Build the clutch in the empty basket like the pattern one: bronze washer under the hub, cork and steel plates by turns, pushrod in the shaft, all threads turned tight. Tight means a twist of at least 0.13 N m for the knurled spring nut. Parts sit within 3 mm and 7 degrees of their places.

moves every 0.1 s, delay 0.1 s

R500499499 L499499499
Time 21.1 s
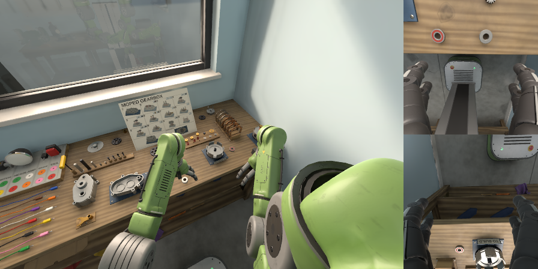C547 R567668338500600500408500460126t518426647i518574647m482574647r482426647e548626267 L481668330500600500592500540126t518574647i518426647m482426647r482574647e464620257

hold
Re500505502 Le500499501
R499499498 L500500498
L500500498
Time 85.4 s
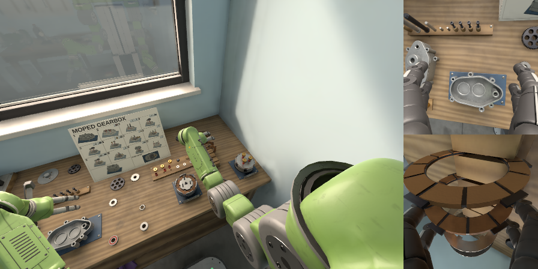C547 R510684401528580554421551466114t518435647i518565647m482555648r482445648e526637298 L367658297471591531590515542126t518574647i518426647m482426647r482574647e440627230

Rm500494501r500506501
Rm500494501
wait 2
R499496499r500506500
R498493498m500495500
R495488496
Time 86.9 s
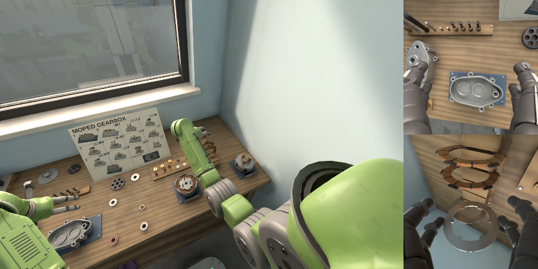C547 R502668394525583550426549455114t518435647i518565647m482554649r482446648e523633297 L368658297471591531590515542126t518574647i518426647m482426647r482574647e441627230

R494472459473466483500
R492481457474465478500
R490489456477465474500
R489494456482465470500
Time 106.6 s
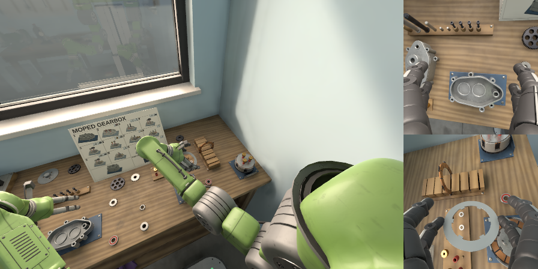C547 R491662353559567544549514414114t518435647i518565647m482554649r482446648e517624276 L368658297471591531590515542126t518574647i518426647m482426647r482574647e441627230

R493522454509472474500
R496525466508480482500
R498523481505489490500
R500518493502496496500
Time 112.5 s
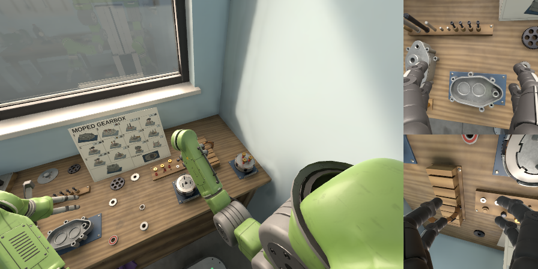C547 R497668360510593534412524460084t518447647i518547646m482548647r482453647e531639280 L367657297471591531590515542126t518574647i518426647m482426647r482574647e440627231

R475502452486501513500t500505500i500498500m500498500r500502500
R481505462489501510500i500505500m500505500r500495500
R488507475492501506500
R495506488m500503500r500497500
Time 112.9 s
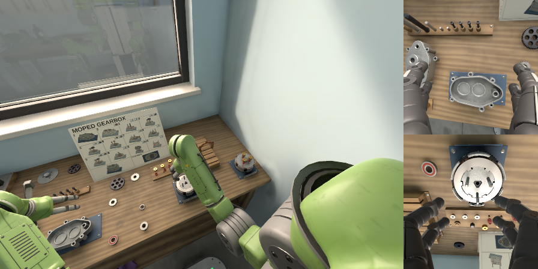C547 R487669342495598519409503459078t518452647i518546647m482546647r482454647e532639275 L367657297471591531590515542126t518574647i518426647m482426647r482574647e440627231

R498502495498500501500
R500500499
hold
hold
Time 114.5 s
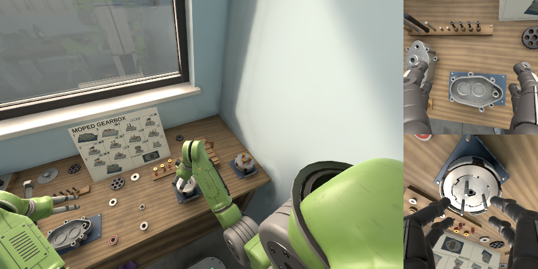C547 R484676338475596511460500408060t518462647i518538647m482538647r482462647e538643270 L367657297471591531590515542126t518574647i518426647m482426647r482574647e440627231

R501506499
R501502499
hold
hold
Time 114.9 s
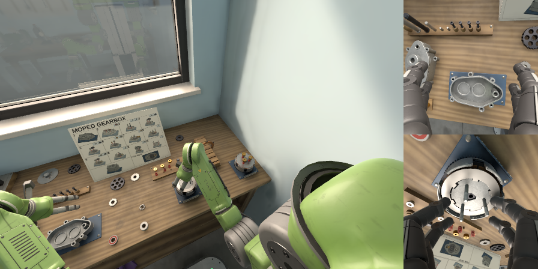C547 R484678338475596511460500408060t518462647i518538647m482538647r482462647e538643269 L367657297471591531590515542126t518574647i518426647m482426647r482574647e440627231

R500500499
hold
R500500498
hold
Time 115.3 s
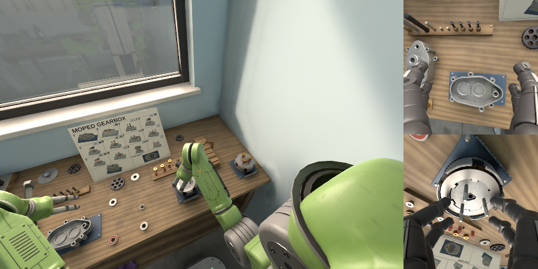C547 R483678338475596511460500408060t518462647i518538647m482538647r482462647e538643269 L367657297471591531590515542126t518574647i518426647m482426647r482574647e440627231

R501500498
R502500499
R502500500
R501500501
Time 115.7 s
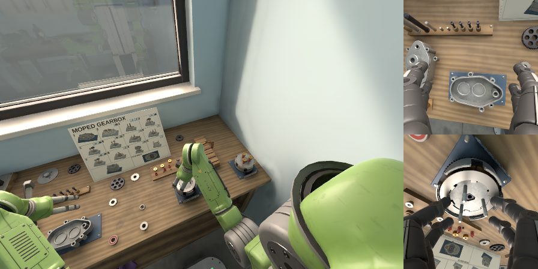C547 R484678338475596511460500408061t518462647i518538646m482538647r482462647e538643269 L367657297471591531590515542126t518574647i518426647m482426647r482574647e440627231

Ri500499500
R499499500
R500499499
R500498498
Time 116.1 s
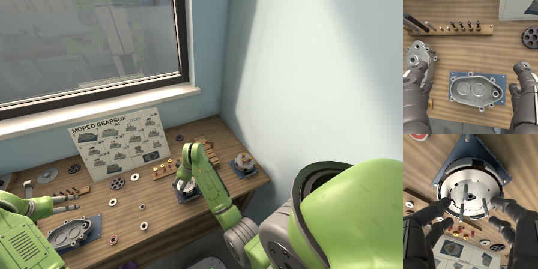C547 R483678338475596511460500408060t518462647i518538646m482538647r482462647e538643269 L367657297471591531590515542126t518574647i518426647m482426647r482574647e440627231

R501493498
R501486499
R501483500
R501484500499502500500
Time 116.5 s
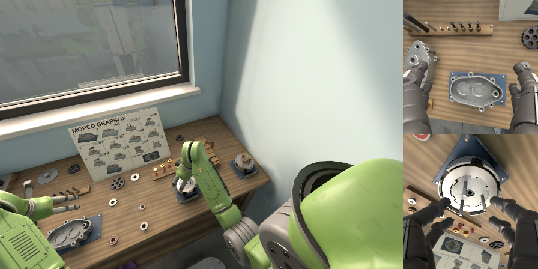C547 R483674338475596512460501408060t518462647i518538646m482538647r482462647e538643270 L367657297471591531590515542126t518574647i518426647m482426647r482574647e440627231

R502489501498512499500
R502494502498523498500
R502497503497529497500
R503498503497531496500
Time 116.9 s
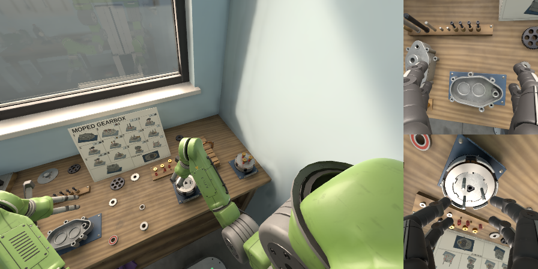C547 R484671339479597514441499420060t518462647i518538646m482538647r482462647e536641271 L367657297471591531590515542126t518574647i518426647m482426647r482574647e440627231

R504499502497532496500
R504499502497531497500
R503499501498522498500
R502499500499512499500
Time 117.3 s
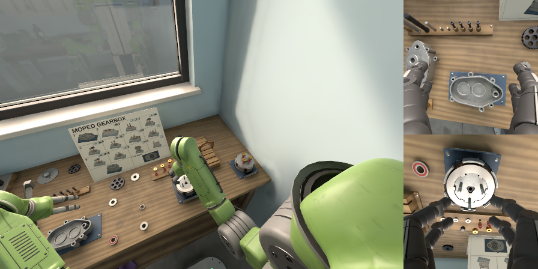C547 R486670340491598516412500453060t518462647i518538646m482538647r482462647e534640273 L367657297471591531590515542126t518574647i518426647m482426647r482574647e440627231

R501499500
hold
R501500499500500500500
hold
R501499499500499500500
R501499499500495500500
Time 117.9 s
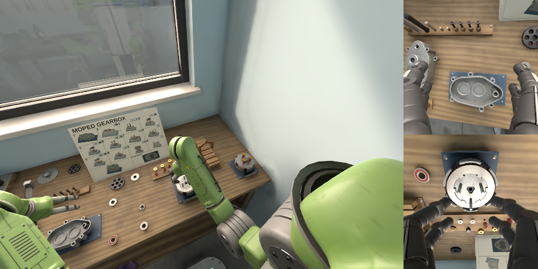C547 R486670340493598516409500459060t518462647i518538646m482538647r482462647e533640274 L367657297471591531590515542126t518574647i518426647m482426647r482574647e440627231

R500500499500489501500
R499501498501480502500
R499501498502473502500e505498497
R499500497502469502500
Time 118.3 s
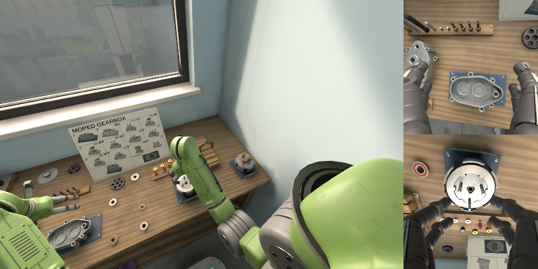C547 R485671340489598515416499445060t518462647i518538646m482538647r482462647e534640273 L367657297471591531590515542126t518574647i518426647m482426647r482574647e440627231

R498500496501467503500
R499501496501467503500
R499501496502467503500
R500501496502467503500
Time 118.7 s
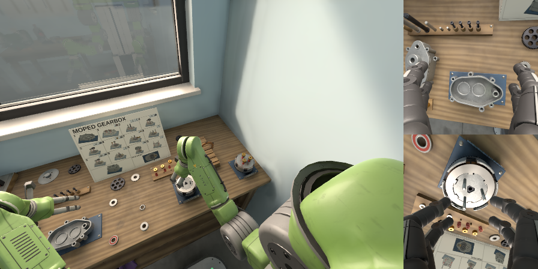C547 R484672339480597510451498413060t518462647i518538646m482538647r482462647e535640273 L367658297471591531590515542126t518574647i518426647m482426647r482574647e440627231

R500501496501468503500
R500502496501471502500
R501505496501476502500
R501508497501485502500
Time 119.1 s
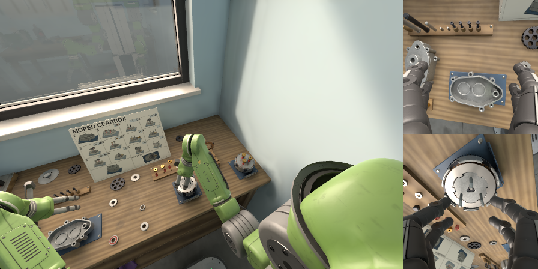C547 R483673337473596499499499400060t518462647i518538646m482538647r482462647e536639274 L367658297471591531590515542126t518574647i518426647m482426647r482574647e440627230

R501512499501493501500
R501511499
R501509499500499500500
R501506499
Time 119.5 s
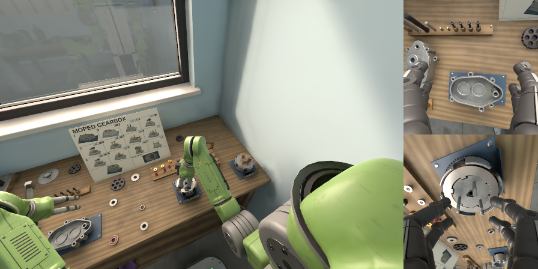C547 R483677336472596497509500400060t518462647i518538646m482538647r482462647e537640273 L367658297471591531590515542126t518574647i518426647m482426647r482574647e440627230

R501503500
hold
hold
R501500498
R501500498500501500500i500501500
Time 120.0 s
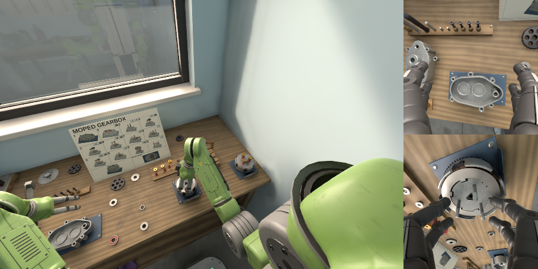C547 R483679336472596497510500400060t518462647i518538646m482538647r482462647e537640273 L367658297471591531590515542126t518574647i518426647m482426647r482574647e440627231

R501500498
Ri500501500
hold
hold
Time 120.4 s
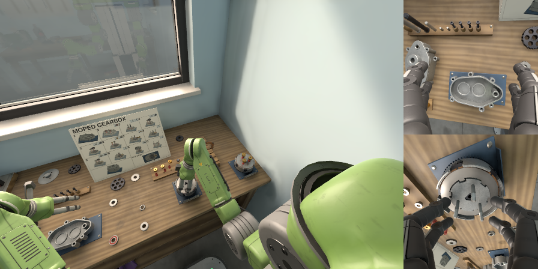C547 R483679336472596497509500400060t518462647i518538646m482538647r482462647e537640273 L367658297471591531590515542126t518574647i518426647m482426647r482574647e440627230

R501499500
R500499500
hold
R500500499
R500499498
R501497498
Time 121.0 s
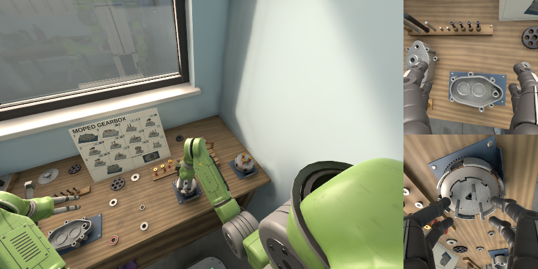C547 R483679336472596497509500400060t518462647i518538646m482538647r482462647e537640273 L367658297471591531590515542126t518574647i518426647m482426647r482574647e440627230

R502491499
R502486500
R501483500501501500500
R500485500500504500500
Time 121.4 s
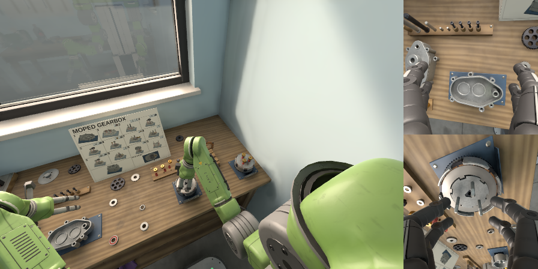C547 R483676336472596497509500400060t518462647i518538646m482538647r482462647e537639273 L367658297471591531590515542126t518574647i518426647m482426647r482574647e440627230

R500489501499514499500
R501495503499524498500
R501498503499530497500
R501499503498533497500
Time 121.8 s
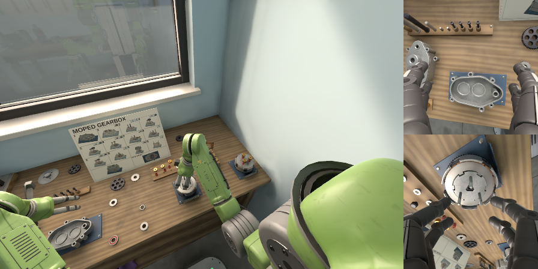C547 R483672337474596502490499401060t518462647i518538646m482538647r482462647e536639273 L367658297471591531590515542126t518574647i518426647m482426647r482574647e440627230

R502499503498533498500
R502499503499533498500
R503500503499533497500
R503499503499533497500
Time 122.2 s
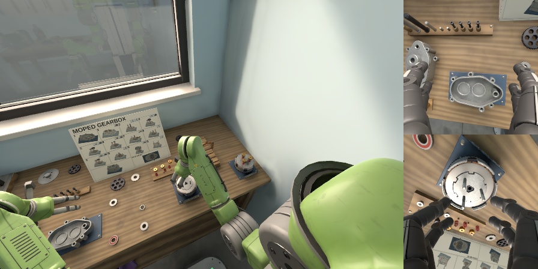C547 R484672338481598511445498417060t518462647i518538646m482538647r482462647e535641273 L367658297471591531590515542126t518574647i518426647m482426647r482574647e440627230

R504499502498534497500
R504499502498533498500
R503499501499521499500
R501500500500508499500
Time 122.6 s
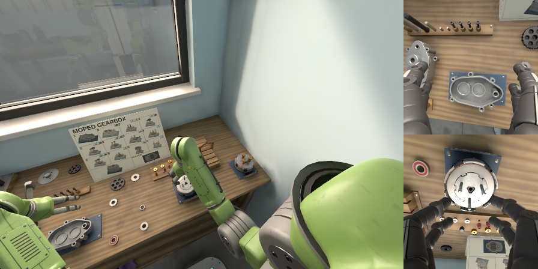C547 R486671340492598516410500456060t518462647i518538646m482538647r482462647e533641274 L367658297471591531590515542126t518574647i518426647m482426647r482574647e440627230

R501500499
hold
R501498499t500497500i500503500m500503500r500497500
R502495501t500492500i500508500m500508500r500492500
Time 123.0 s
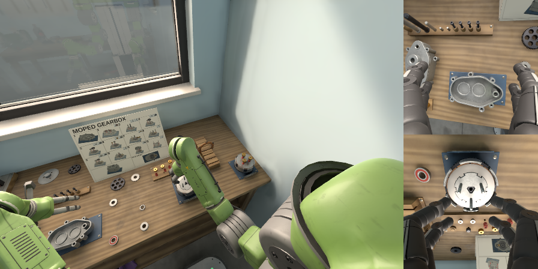C547 R486671340493598516409500459060t518462647i518538646m482538647r482462647e533641274 L367658297471591531590515542126t518574647i518426647m482426647r482574647e440627230

R503493503501500499500t500487500i500513500m500513500r500487500
R506492510503500497500t500484500i500516500m500517500r500483500
R509493517505499496500t500482500i500518500m500518500r500482500
R512496522506499494500t500487500i500514500m500514500r500485500
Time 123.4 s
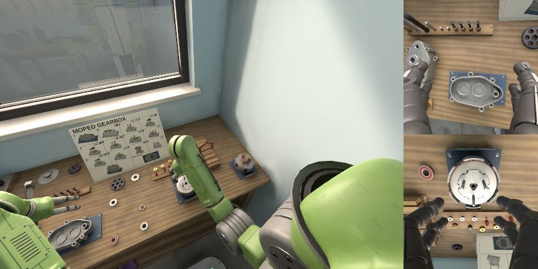C547 R487669343496598519409504459092t518446647i518553647m482554647r482446647e532639276 L367658297471591531590515542126t518574647i518426647m482426647r482574647e440627231

R513499525507500493500t500491500i500509500
R514501526508500493500
R514501526508499493500
R514501526508499493500t500501500
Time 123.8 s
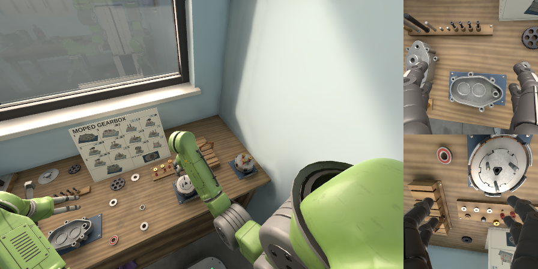C547 R492668353504596527410515459115t518434647i518565647m482564647r482435647e531639278 L367658297471591531590515542126t518574647i518426647m482426647r482574647e440627230

R514500526508499493500
R515501525508499493500
R515501525508499493500
R514501526508500493500
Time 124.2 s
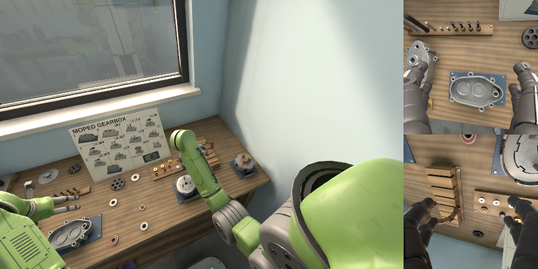C547 R499669364514592537413529460114t518435647i518565647m482564647r482435647e530640281 L367658297471591531590515542126t518574647i518426647m482426647r482574647e441627230

R514501526508500493500
R514501526507499493500
R514501525507499494500
R514505522507499495500
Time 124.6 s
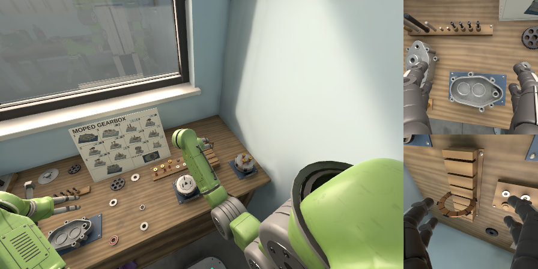C547 R505669376523586546417542463114t518435647i518565647m482564647r482435647e529640285 L367658297471591531590515542126t518574647i518426647m482426647r482574647e441627230

R513509517506500496500
R510508510503500497500
R506506504
hold
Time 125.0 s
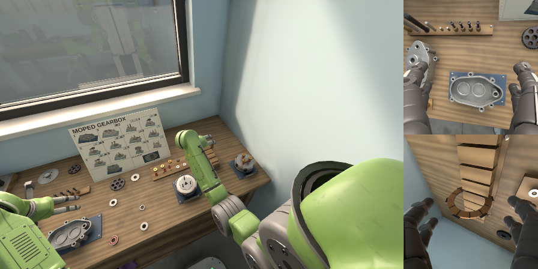C547 R510673384528581552420550466114t518435647i518565647m482564647r482435647e529641286 L367658297471591531590515542126t518574647i518426647m482426647r482574647e440627230

hold
R501499499
hold
R501500500
R503503500501500500500
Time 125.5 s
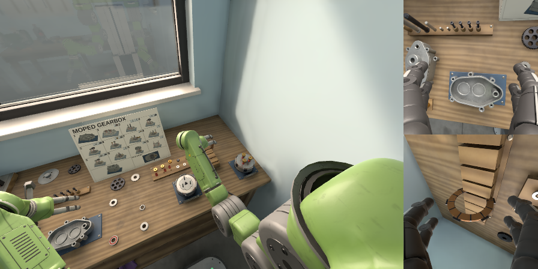C547 R510673384528581552420550466114t518435647i518565647m482564647r482435647e529642286 L367658297471591531590515542126t518574647i518426647m482426647r482574647e441627230

R505507501
R509515503
R512521505
R512520504
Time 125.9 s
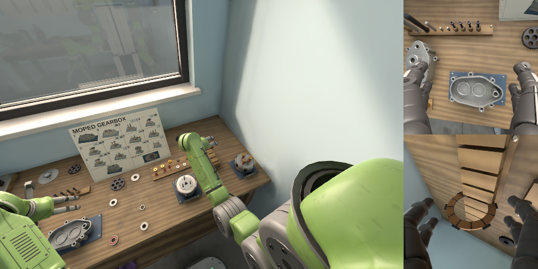C547 R513678386528580553420550466114t518435647i518565647m482564647r482435647e530643286 L367658297471591531590515542126t518574647i518426647m482426647r482574647e441627230

R510515503
R506508501
hold
hold
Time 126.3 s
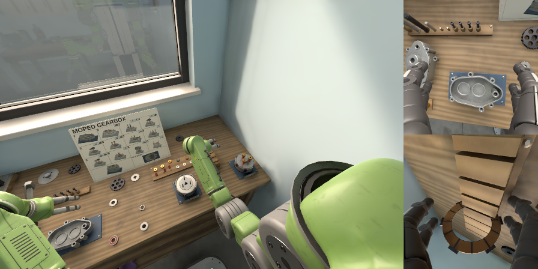C547 R516684387528580553420550466114t518435647i518565647m482564647r482435647e532644285 L367658297471591531590515542126t518574647i518426647m482426647r482574647e440627230

R500499499
hold
hold
hold
R500500499
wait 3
Rt500500499m500494501r500506501
hold
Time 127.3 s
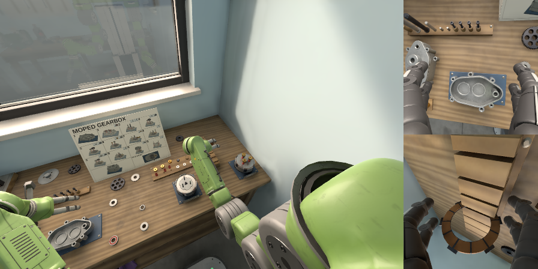C547 R516684387528580553420550466114t518435647i518565647m482564647r482435647e532644285 L367658297471591531590515542126t518574647i518426647m482426647r482574647e440627230

Rm500494501r500506501
Rm500494501r500506501
Rm500494501r500506501
Rm500494501r500506501
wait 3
R499496499
